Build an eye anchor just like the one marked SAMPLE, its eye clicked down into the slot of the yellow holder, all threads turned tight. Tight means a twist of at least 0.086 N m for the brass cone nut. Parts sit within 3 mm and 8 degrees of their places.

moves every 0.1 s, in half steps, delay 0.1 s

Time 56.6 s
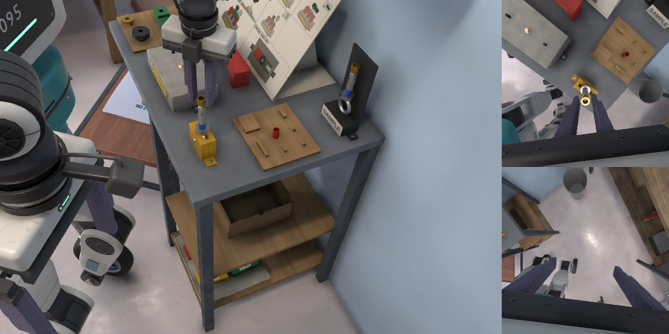C551 R456626312500600500473500404128e385548290 L483670434500600500594500467026e473581505

hold
L500500500500500500496
hold
L500500500500500500496
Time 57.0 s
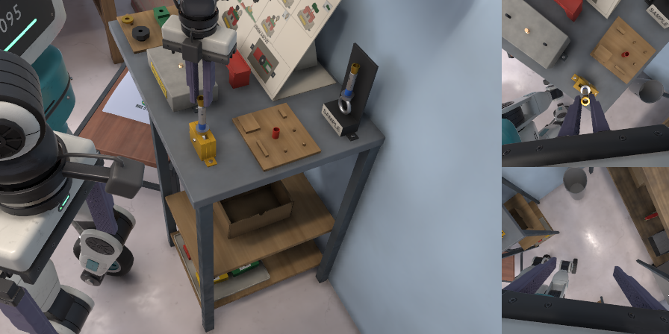C551 R456626312500600500473500404128e385548290 L483670434500600500594500467018e473581505

hold
L500500500500500500496
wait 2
L500502500500546500505
L500502500500592500500
L500502500500606500500e500504500
L500502500500608500500
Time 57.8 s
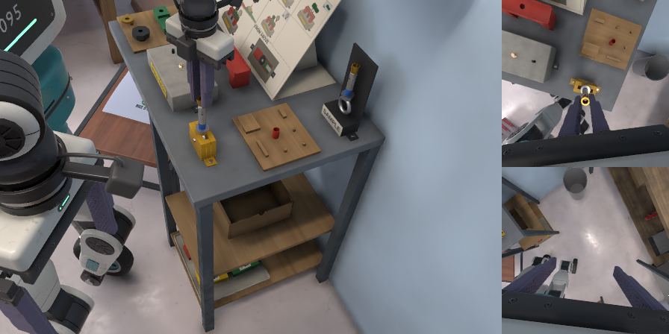C551 R456626312500600500473500404128e385548290 L483670434500600500570500429018e473582505

L500502500500608500500
L500502500500608500500e501504503
L500502500500608500500
L500502500500608500500
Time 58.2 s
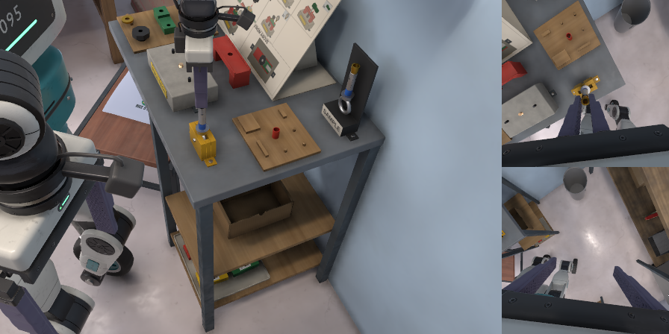C551 R457626312500600500473500404128e385548290 L483670434500600500495500400018e473583506

L500502500500608500500e499504506
L500502500500608500500
L500502500500608500500
L499502502500606500500e498504504
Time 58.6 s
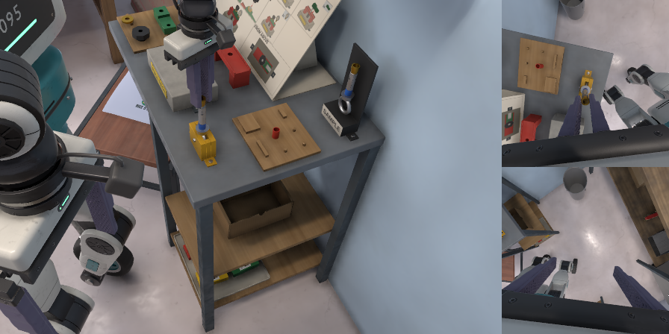C551 R456626312500600500473500404128e385548290 L483670434500600500422500437018e473584506

L499502502500606500500
L500502500500608500500
L500502500500608500500e501500498
L500502500500608500500
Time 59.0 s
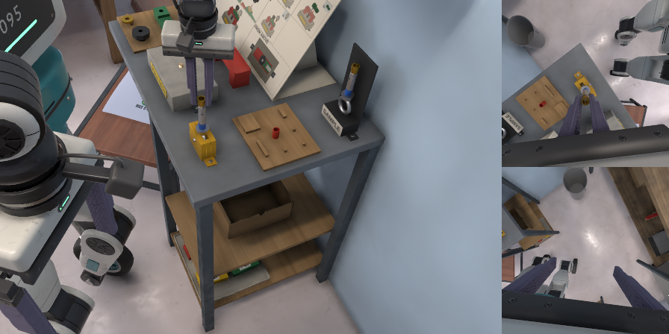C551 R456626312500600500473500404128e385548290 L483670434500600500401500515018e473586507

L500502500500608500500
L499502502500608500500
L500502500500608500500e501500498
L500502500500608500500
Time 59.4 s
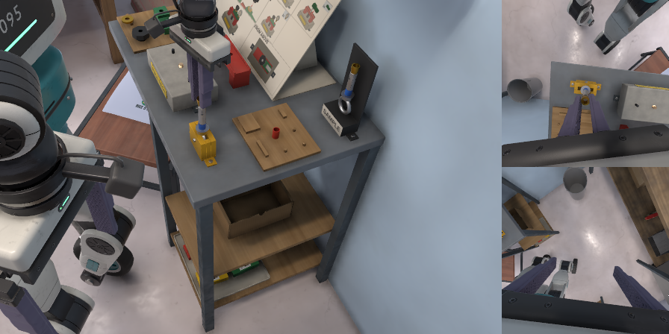C551 R457626312500600500473500404128e385548290 L483670434500600500445500583018e473587507

L500502500500608500500
L500502500500608500500
L500502500500608500500e502500496
L500502500500608500500
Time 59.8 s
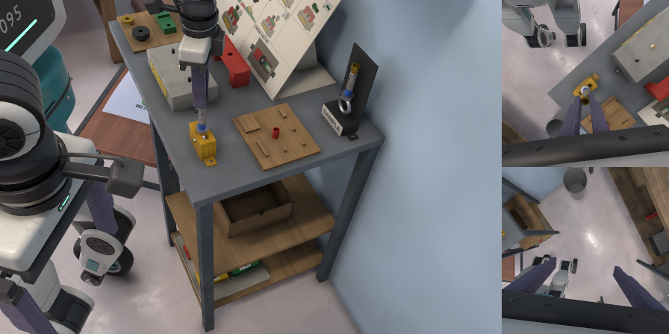C551 R456626312500600500473500404128e385548290 L483670434500600500525500597018e473588507

L500502500500608500500
L500502500500600500510
L500502500500560500508
L500502500500520500500
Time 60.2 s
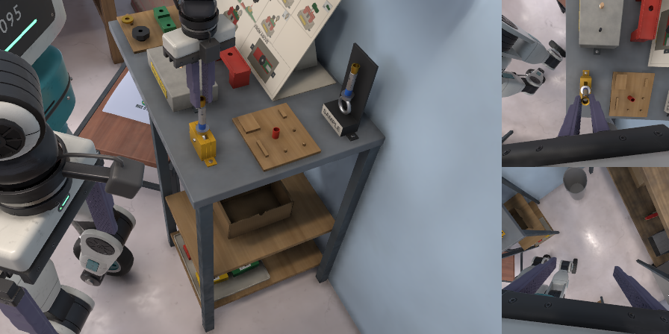C551 R456626312500600500473500404128e385548290 L483670434500600500585500553018e474589507

hold
L500500500501492498500
L500500500500452500500e499488497
L500498500500412500500
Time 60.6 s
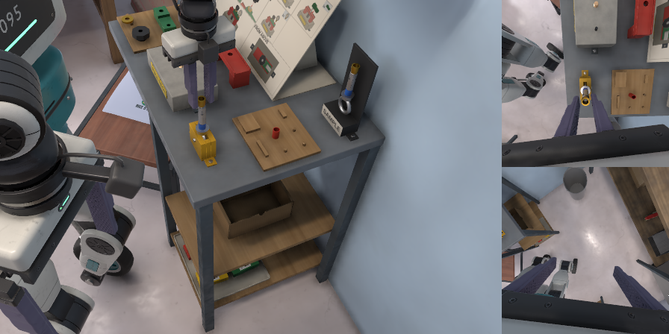C551 R456626312500600500473500404128e385548290 L483671434500600500583500557026e474589507

L500498500500396500500
L500500500500394500500
L500500500500392500500e500498500
L500500500500392500500
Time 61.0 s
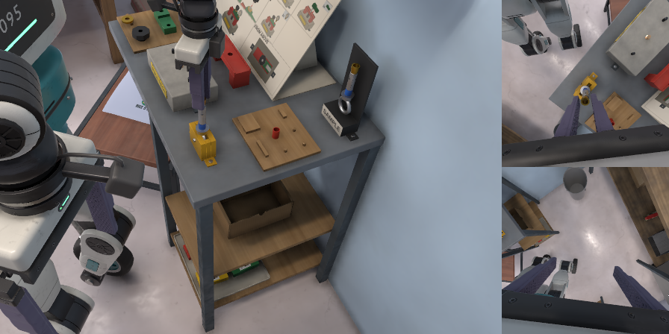C551 R457626312500600500473500404128e385548290 L483671434500600500517500598026e474588507

L500500500500392500500e498492499
L500500500500392500500
L500500500500392500500
L500500500500392500500e500496500
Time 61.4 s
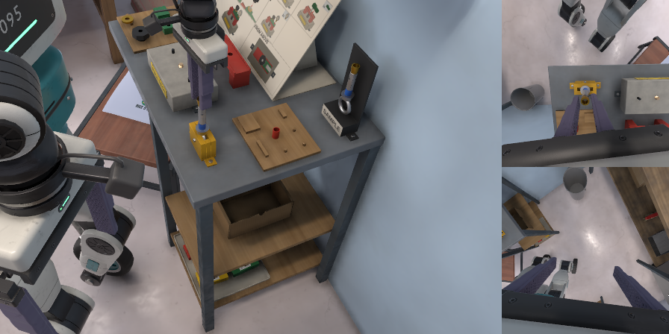C551 R456626312500600500473500404128e385548290 L483671434500600500439500579026e473587506

L500500500500392500500
L500500500500392500500e498492499
L500500500500392500500
L501498498498392499500
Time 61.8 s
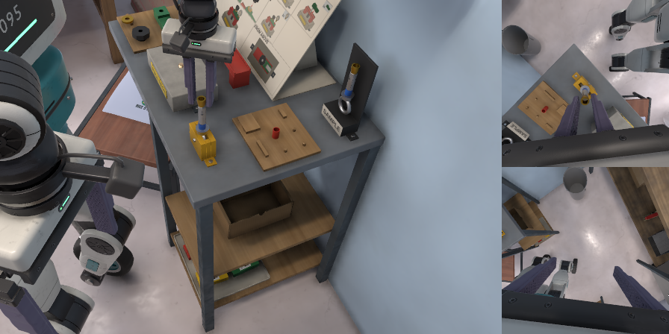C551 R456626312500600500473500404128e385548290 L483671434500600500400500507026e473585506

L500500500500392500500e499492497
L500500500500394500500
L500500500500394500500
L500500500500392500500
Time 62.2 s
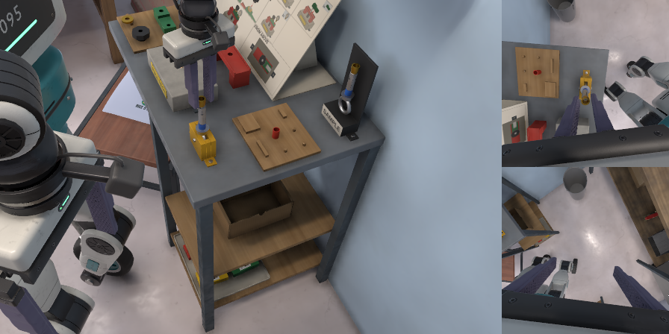C551 R457626312500600500473500404128e385548290 L483670434500600500427500431026e473584506

L500500500500392500500e500492496
L500500500500392500500
L500500500500392500500
L500500500500392500500e500492496
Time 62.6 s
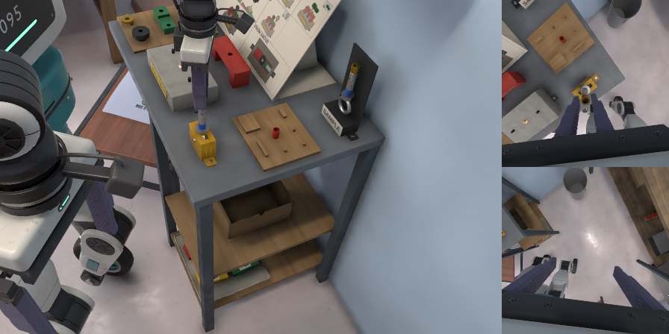C551 R456626312500600500473500404128e385548290 L483671434500600500502500400026e473583506

L500500500500392500500
L500500500502392501500
L500500500502392501500e502490496
L500500500500400500500
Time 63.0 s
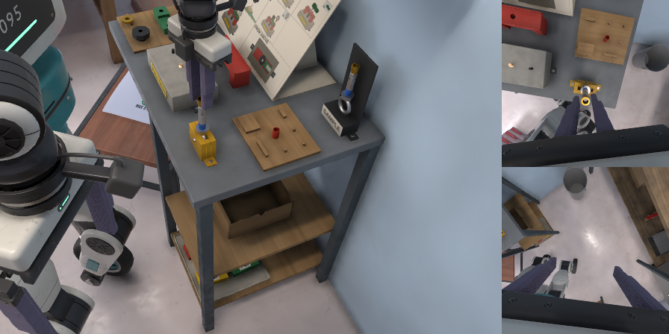C551 R456626312500600500473500404128e385548290 L483671434500600500576500435026e473582505

L500500500500440500500
L500500500500480500500
hold
L500500500500500500496
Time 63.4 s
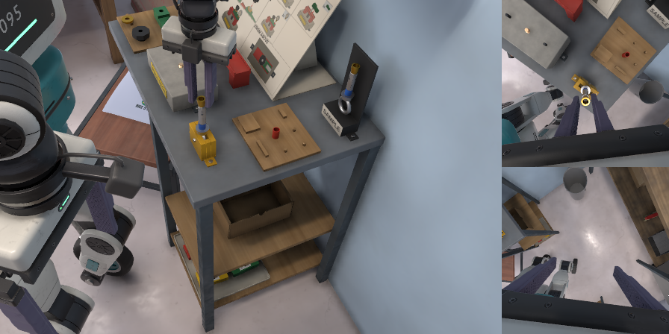C551 R457626312500600500473500404128e385548290 L483671434500600500595500467026e473581505

hold
hold
hold
L500500500500500500496
hold
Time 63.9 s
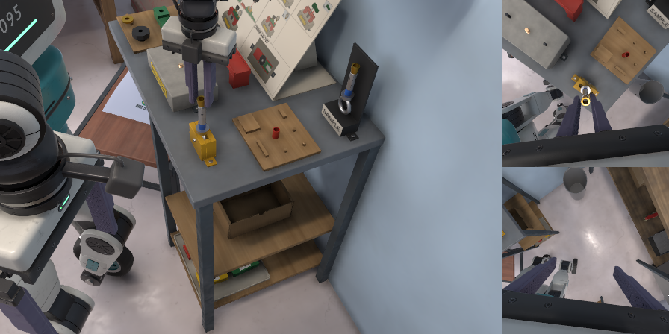C551 R456626312500600500473500404128e385548290 L483671434500600500595500467022e473581505

L500500500500500500496
hold
L500500500500500500496
hold
L500500500500500500505
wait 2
L500500500500546500500
L500502500500594500500e501506503
L500502500500608500500
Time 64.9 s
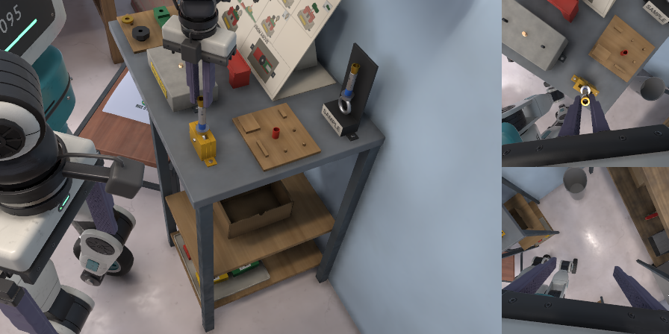C551 R457626312500600500473500404128e385548290 L483671434500600500589500454018e473582505

L500502500500608500500e500502500
L500502500500606500500
L500502500500606500500
L499502502500608500500
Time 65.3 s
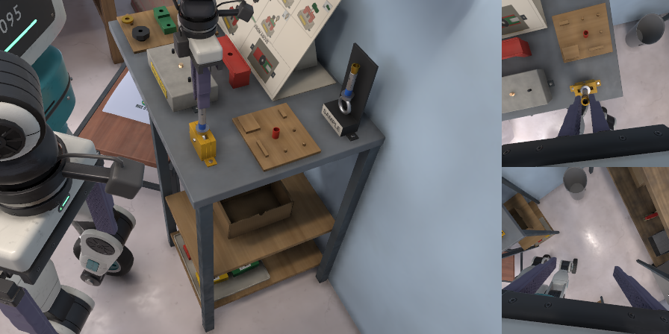C551 R456626312500600500473500404128e385548290 L483671434500600500526500403018e473583505

L499502502500608500500e499502502
L499502502500608500500
L499502502500608500500
L499502502500608500500e500502500
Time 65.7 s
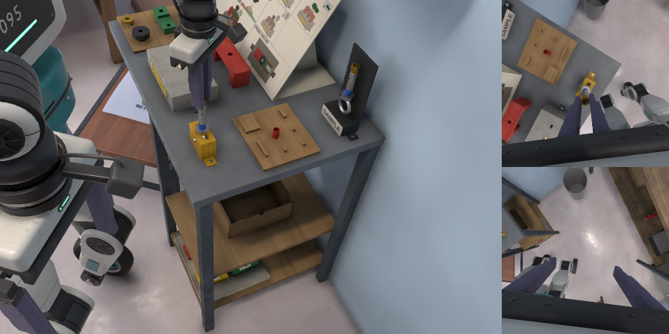C551 R456626312500600500473500404128e385548290 L483671434500600500446500416018e473584506

L499502502500608500500
L499502502500608500500
L499502502500608500500
L499502502502608501500e503502499
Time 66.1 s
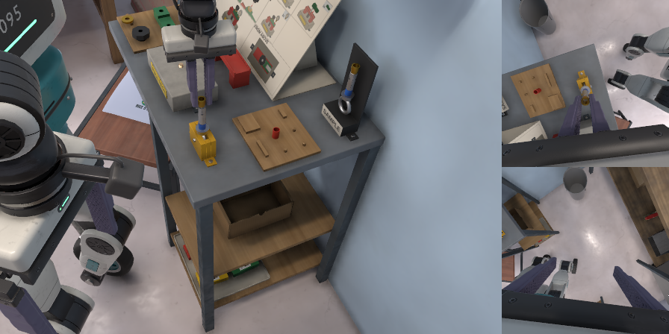C551 R456626312500600500473500404128e385548290 L483671434500600499401500484018e473585507

L499502502502608501500
L499502502500608500500
L499502502500608500500e500502500
L499502502501608498500
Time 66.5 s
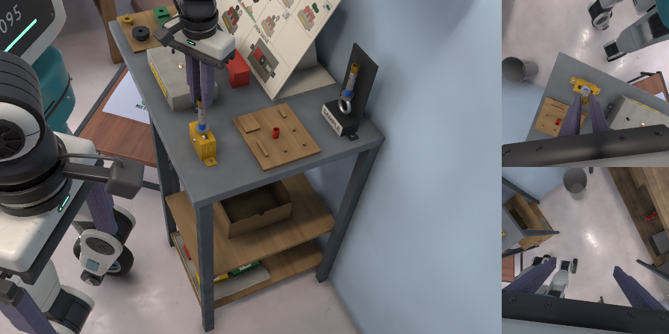C551 R456626312500600500473500404128e385548290 L483671434500600500422500562018e473587507

L500502500501608498500
L500502500500606500500e502500496
L500502500500606500500
L500502500500608500500
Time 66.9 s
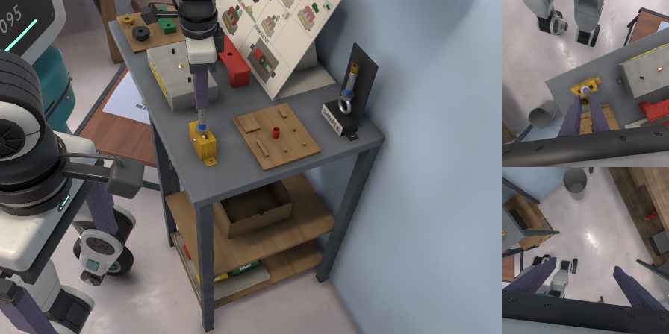C551 R457626312500600500473500404128e385548290 L483671434500600500493500600018e473587507

L500502500500608500500
L500502500500608500500e501500498
L500502500500600500510
L500502500500562500508
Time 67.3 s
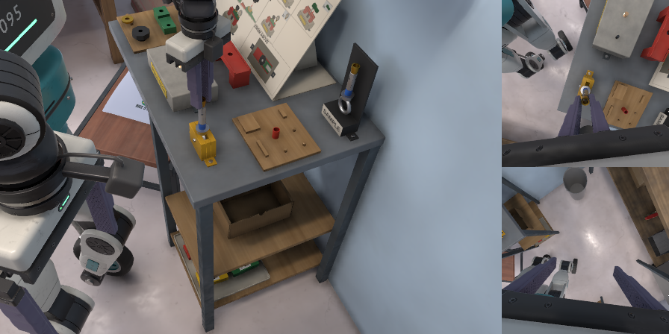C551 R456626312500600500473500404128e385548290 L483671434500600500569500572018e473588507

hold
L500502500500502500500
hold
hold
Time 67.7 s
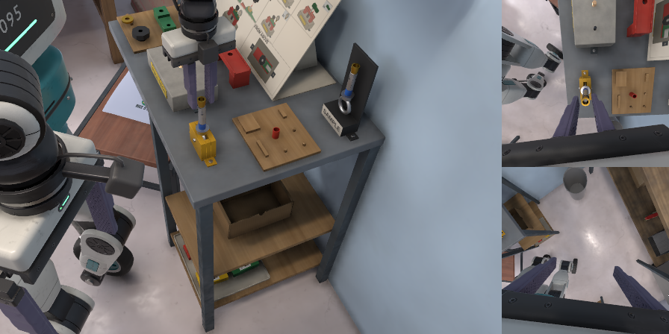C551 R456626312500600500473500404128e385548290 L483671434500600500586500550026e474588507

L500498500500492500500
L500498500500454500500
L500500500500414500500e500494496
L500500500500396500500
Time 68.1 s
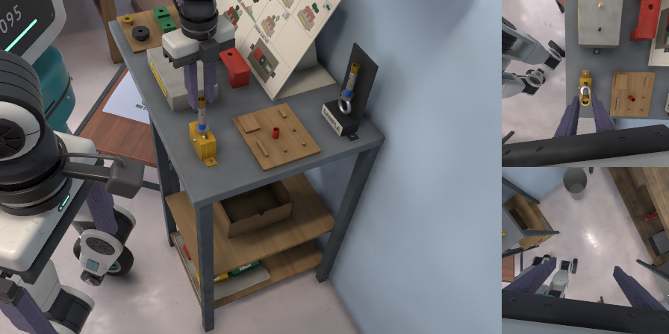C551 R457626312500600500473500404128e385548290 L483671434500600500578500563026e473588507

L500500500500392500500
L500500500500392500500e500496500
L500500500500392500500
L501498498500392500500
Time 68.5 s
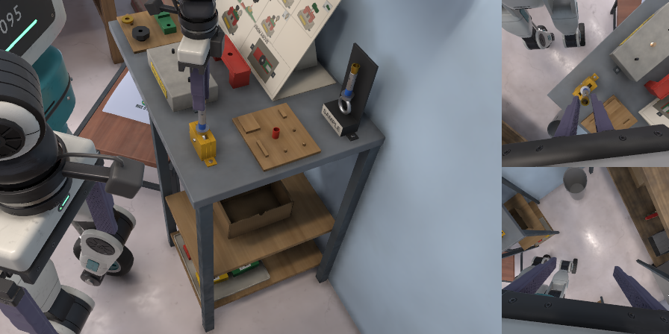C551 R457626312500600500473500404128e385548290 L483671434500600500507500600026e473587507

L500500500500392500500e500492496
L500500500500392500500
L500500500500392500500
L500500500500392500500e500496500
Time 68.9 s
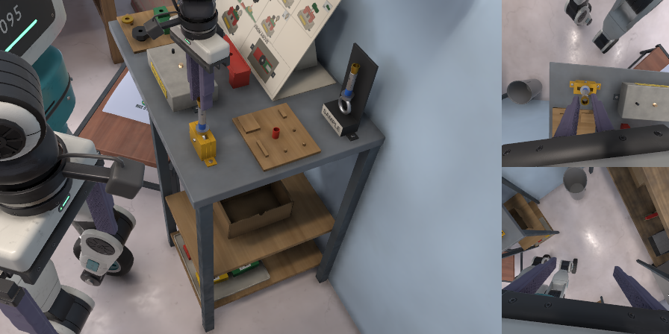C551 R456626312500600500473500404128e385548290 L483671434500600500431500572026e473586506

L500500500498392499500
L501500498498392499500
L500500500500392500500e500490496
L500500500500394500500
